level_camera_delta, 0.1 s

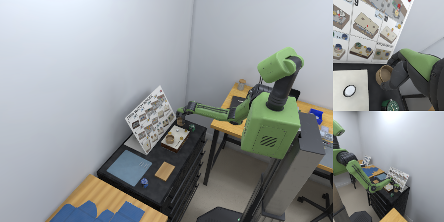R 126 1199 1285, 0 100 0, -43 0 90, 51, tips 15 12 125, 24 78 125, 6 78 125, -10 42 57. Base. Camera 2147, 1 66 76, 100 -2 0

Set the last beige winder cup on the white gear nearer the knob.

R490471468501492499485t501512499i499494499m500493499r500501499 B500500500
